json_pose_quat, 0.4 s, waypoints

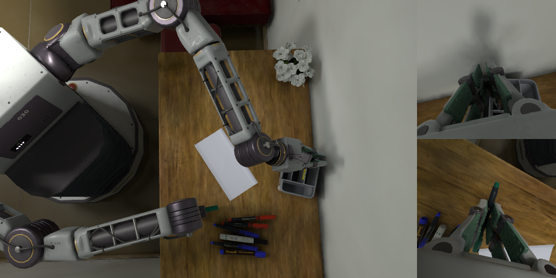R 620 152 56, 1 0 -100, -81 59 -1, 10. L 775 503 150, 62 53 -57, 69 -71 10, 11. Camera 622 215 1150, -10 12 -99, 73 68 1
{"right": {"position": [0.620, 0.152, 0.056], "rotation": [0.006, -0.451, 0.892, -0.005], "gripper": 0.010}, "left": {"position": [0.775, 0.503, 0.150], "rotation": [0.133, -0.813, -0.354, -0.442], "gripper": 0.011}}

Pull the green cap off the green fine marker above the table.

{"right": {"rotation": [0.003, -0.452, 0.892, -0.003], "gripper": 0.000}, "left": {"gripper": 0.023}}
